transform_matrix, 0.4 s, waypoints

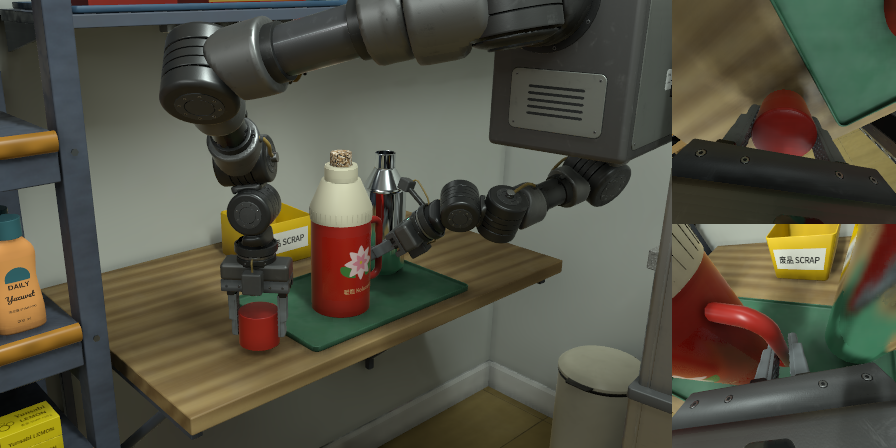R 501 -49 82, 78 25 -58, 31 -95 0, 13. L 493 254 39, 0 0 -100, -81 -58 0, 67. Base. Camera -328 975 588, 63 -70 -32, -74 -67 0
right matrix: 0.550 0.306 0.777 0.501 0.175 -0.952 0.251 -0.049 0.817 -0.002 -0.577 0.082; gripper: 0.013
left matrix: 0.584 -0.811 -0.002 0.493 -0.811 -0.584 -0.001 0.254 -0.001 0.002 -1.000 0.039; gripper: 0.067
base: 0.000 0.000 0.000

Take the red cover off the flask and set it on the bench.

right matrix: 0.548 0.305 0.779 0.501 0.174 -0.952 0.250 -0.049 0.818 -0.001 -0.575 0.082; gripper: 0.000
left matrix: 0.585 -0.811 0.001 0.493 -0.811 -0.585 -0.002 0.254 0.002 0.000 -1.000 0.025; gripper: 0.054
